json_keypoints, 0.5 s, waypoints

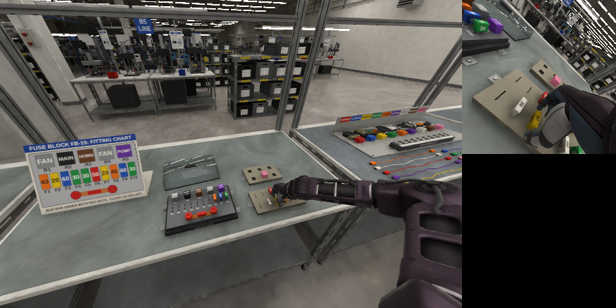R 509 -330 39, 0 0 -100, 100 1 0, 26, tips 13 12 104, 13 66 105, 5 37 62, -9 34 55, -18 33 50. Base. Head -14 35. Camera 136 -25 602, 79 -20 -58, -25 -97 0
{"arm": {"points": [509.5, -329.6, 158.6, 486.0, -330.0, 38.6, 532.5, -329.8, 38.5], "thumb": [12.6, 12.5, 104.3], "index": [13.0, 66.5, 105.4], "middle": [4.7, 36.5, 62.5], "ring": [-8.7, 34.2, 55.2], "little": [-18.1, 32.6, 50.0]}, "base": [0.0, 0.0, 0.000], "head": [-0.251, 0.619]}

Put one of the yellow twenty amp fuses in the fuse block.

{"arm": {"points": [509.3, -329.7, 158.9, 490.8, -330.1, 38.9, 527.5, -329.9, 38.9], "thumb": [12.7, 19.5, 104.4], "index": [13.1, 58.3, 105.4], "middle": [4.7, 36.5, 62.6], "ring": [-8.7, 34.2, 54.9], "little": [-17.3, 32.7, 49.6]}, "base": [0.1, 0.0, 0.000], "head": [-0.253, 0.619]}
